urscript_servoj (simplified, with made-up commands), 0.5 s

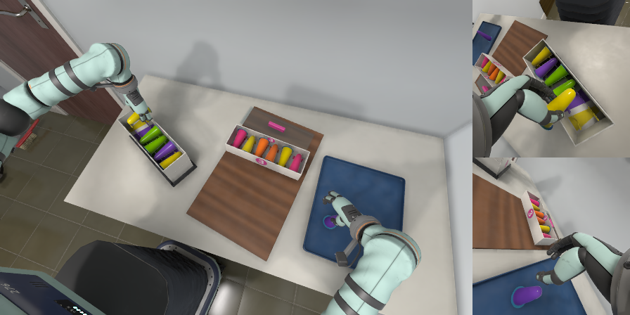R joints 27 50 17 81 105 -100 -14, 526 -451 137, 10 7 -99, 77 62 13, 38, tips 13 14 105, 17 65 106, 3 64 106. L joints 79 47 -56 72 129 -120 -22, 559 218 182, 6 49 -87, 23 84 49, 23, tips 12 -22 104, 18 -57 105, 4 -59 105. Torso joints 237. Base. Camera 317 -292 760, 36 22 -91, 43 -90 -5
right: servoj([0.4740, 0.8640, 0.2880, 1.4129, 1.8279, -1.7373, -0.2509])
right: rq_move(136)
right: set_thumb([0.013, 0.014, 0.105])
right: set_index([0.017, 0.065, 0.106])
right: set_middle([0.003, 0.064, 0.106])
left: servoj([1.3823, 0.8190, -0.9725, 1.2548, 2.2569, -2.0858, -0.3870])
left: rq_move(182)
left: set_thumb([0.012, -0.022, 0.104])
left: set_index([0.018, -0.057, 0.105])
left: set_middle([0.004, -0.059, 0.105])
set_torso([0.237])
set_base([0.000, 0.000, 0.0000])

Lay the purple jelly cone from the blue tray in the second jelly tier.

right: servoj([0.5381, 0.8990, 0.2320, 1.2400, 1.7565, -1.7519, -0.2817])
right: set_thumb([0.012, 0.014, 0.105])
left: servoj([1.2961, 0.9098, -0.9441, 1.3499, 2.1351, -2.0959, -0.5750])
left: rq_move(228)
left: set_thumb([0.014, -0.034, 0.101])
left: set_index([0.018, -0.051, 0.104])
left: set_middle([0.004, -0.055, 0.104])
set_base([0.000, 0.000, -0.0001])
